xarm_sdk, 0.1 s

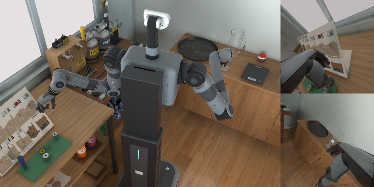R 511 -325 212, 0 0 -100, 100 0 0, 96, tips 17 -13 122, 29 106 123, 6 107 125, -18 107 121. L -127 580 178, 0 -1 -100, 61 -79 1, 45, tips 17 -16 124, 26 -77 125, 6 -77 125, -13 -40 67. Base. Camera -1064 -322 1395, 69 24 -68, 32 -95 -1
right.set_servo_cartesian([511.4, -324.7, 211.6, -180.0, -0.1, 90.0])
right.set_gripper_position(850)
right.move_thumb(16.8, -12.7, 121.9)
right.move_index(29.1, 106.0, 123.5)
right.move_middle(5.6, 107.0, 124.6)
right.move_ring(-18.0, 106.8, 121.1)
left.set_servo_cartesian([-127.1, 580.5, 177.9, 179.6, 0.2, 37.7])
left.set_gripper_position(396)
left.move_thumb(17.0, -15.6, 123.9)
left.move_index(26.3, -76.7, 124.8)
left.move_middle(5.6, -77.0, 124.8)
left.move_ring(-13.1, -40.2, 66.8)
base.move(0.0, 0.0, 0.0)

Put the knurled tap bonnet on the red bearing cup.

right.set_servo_cartesian([511.6, -324.3, 211.7, -180.0, 0.0, 90.0])
left.set_servo_cartesian([-182.1, 564.2, 157.8, 179.6, 0.7, 43.7])
left.set_gripper_position(389)
left.move_thumb(17.0, -16.6, 123.9)
left.move_index(26.3, -76.9, 125.4)
left.move_middle(5.6, -77.1, 124.9)
left.move_ring(-13.1, -40.3, 67.4)
